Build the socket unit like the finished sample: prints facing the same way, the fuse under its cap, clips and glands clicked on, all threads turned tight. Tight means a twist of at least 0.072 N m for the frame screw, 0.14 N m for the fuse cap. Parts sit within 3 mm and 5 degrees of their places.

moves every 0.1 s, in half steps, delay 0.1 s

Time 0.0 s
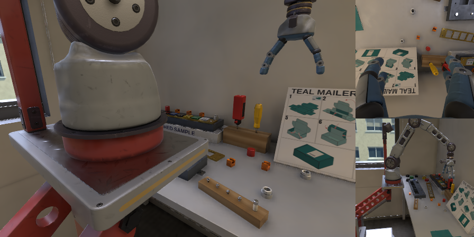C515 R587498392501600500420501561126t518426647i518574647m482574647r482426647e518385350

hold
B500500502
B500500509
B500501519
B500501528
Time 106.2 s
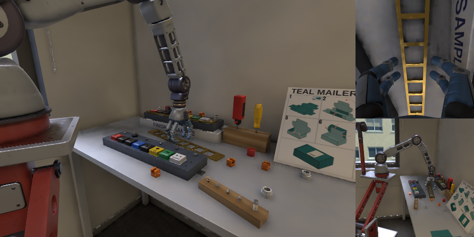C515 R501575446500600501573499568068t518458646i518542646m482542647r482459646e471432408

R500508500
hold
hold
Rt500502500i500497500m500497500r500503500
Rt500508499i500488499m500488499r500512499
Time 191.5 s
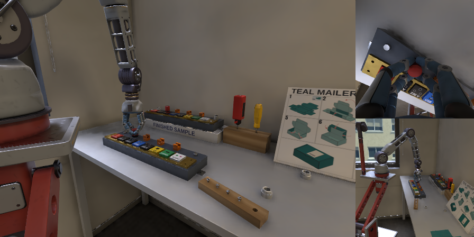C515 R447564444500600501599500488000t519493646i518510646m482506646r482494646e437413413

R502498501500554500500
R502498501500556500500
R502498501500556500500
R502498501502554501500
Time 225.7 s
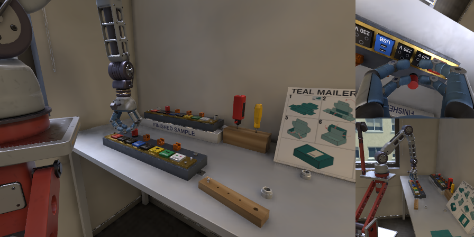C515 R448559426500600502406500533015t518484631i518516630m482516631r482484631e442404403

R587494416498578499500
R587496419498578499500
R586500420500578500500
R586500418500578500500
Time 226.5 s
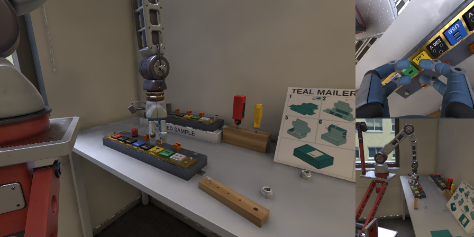C515 R485558391501600501494499600015t518484631i518516630m482516631r482484631e473403377

R587508416500576500500
R587512416500574500500
R587514419500570500500
R585518419500566500500
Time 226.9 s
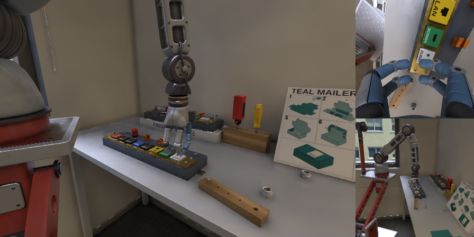C515 R504560373501600501548498588015t518484631i518516630m482516631r482484631e485407361

R580522423498560499500
R565528438498550499500
R550530454500538500500
R529528471500524500500
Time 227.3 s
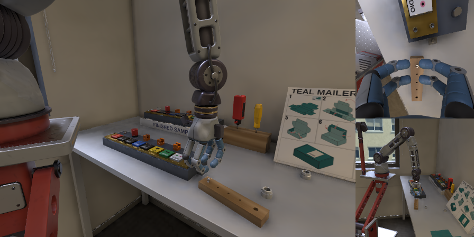C515 R520565358501600501579499561015t518484631i518516630m482516631r482484631e494413351

R513524487498512499500
R503516499
hold
hold
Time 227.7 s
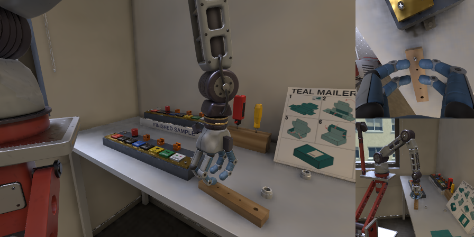C515 R523570356501600500584499554015t518484631i518516630m482516631r482484631e496417350

R500500500
hold
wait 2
R502510501
R502522501
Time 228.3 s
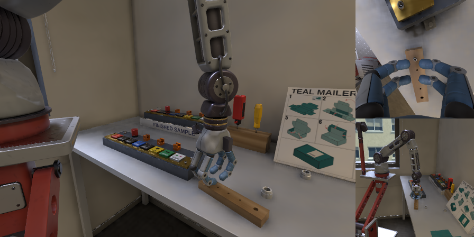C515 R523570356501600500584499554015t518484631i518516630m482516631r482484631e497417350

R502526501501500498500
R500524500
R500518500
R500510500t500502500i500499500m500498500r500502500
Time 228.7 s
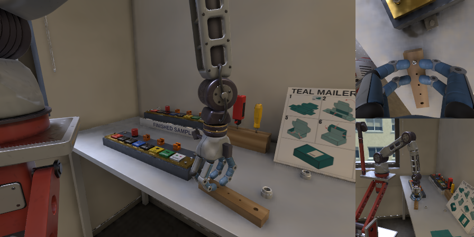C515 R523575356502600501584498554015t518484631i518516630m482516631r482484631e499421350

R500504500t500505500i500495500m500495500r500505500
hold
Rt500504500i500495500m500495500r500505500
Rt500503500i500495500m500495500r500504500
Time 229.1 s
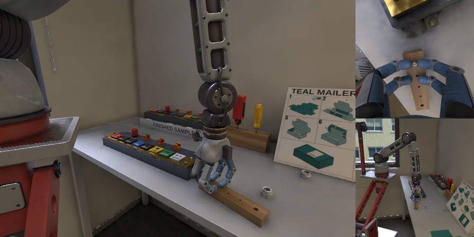C515 R523575356502600501584498554007t518489630i518512630m482511630r482488630e499422351

Rt500498500i500501500m500495500r500504500
Ri500501500m500495500r500504500
Rr500504500
R497504501t500502500i500497499m500499499r500501499
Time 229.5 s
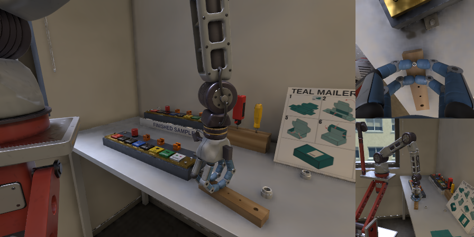C515 R524575356502600501584498554008t518488630i518512630m482506630r482493630e499422351

Rt500503499i500495498m500497498r500503498
Rt500503499
R498500499
R498496499
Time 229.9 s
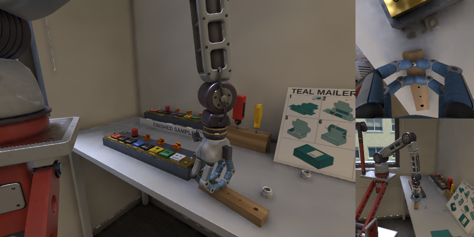C515 R523576356502600501584498554005t518489630i518510630m482506630r482493629e499422351

R500492500
R499486502
R495474504500504500500
R489462509500510500500
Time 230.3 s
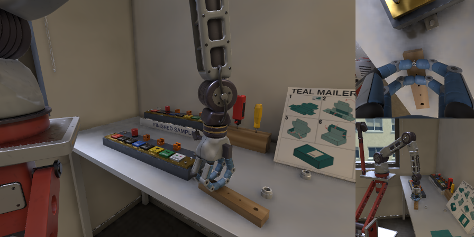C515 R523573356502600501584498554005t518489630i518510630m482506630r482493629e498419351

R466454526502518501500
R441454545502526501500
R420460562500536500500
R409468572499542502500
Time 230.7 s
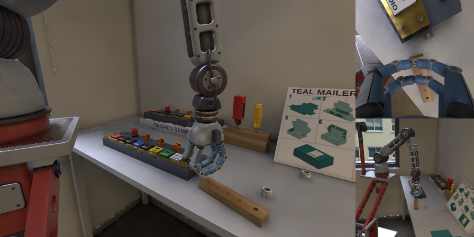C515 R514564363502600501592498540005t518489630i518510630m482506630r482493629e488409357

R401474576501544503500
R401480576502546501500
R401486576500550500500
R404488576500550500500
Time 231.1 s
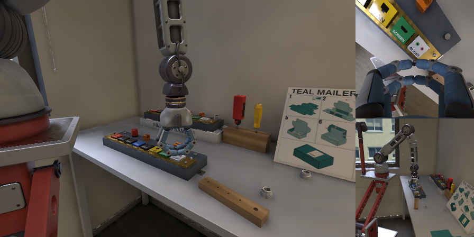C515 R493559379502600501600498508005t518489630i518510630m482506630r482493629e476403372

R405490574499550502500
R409490572499548502500
R414492572499546502500
R416492572502546501500
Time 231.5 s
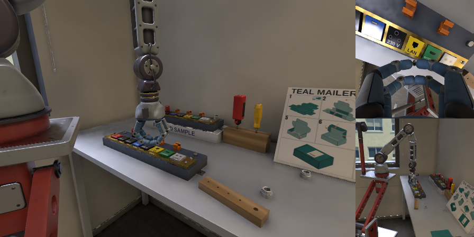C515 R472558394502600501596499472005t518489630i518510630m482506630r482493629e461401387

R418494570502544501500
R420496567501542503500
R424498565501540503500
R426498561499538502500
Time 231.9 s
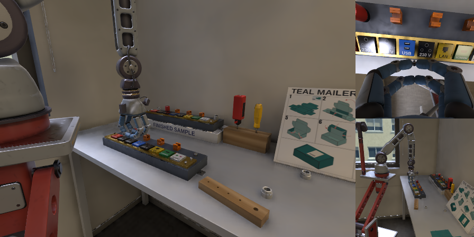C515 R454557408501600502582500443005t518489630i518510630m482506630r482493629e446401398

R430500559499536502500e434504535
R429500561500536500500e428506529
R410504577498544499500e411508532
R394496581498554499500
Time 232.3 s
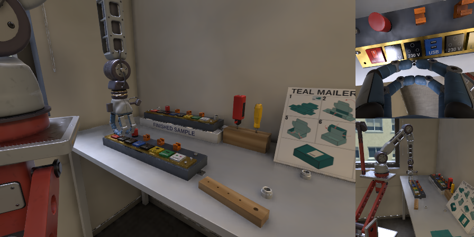C515 R440559419500600502568501426005t518489630i518510630m482506630r482493629e433403405

R382514595498556499500
R390522583498550499500
R422526559500534500500
R451528537502524501500
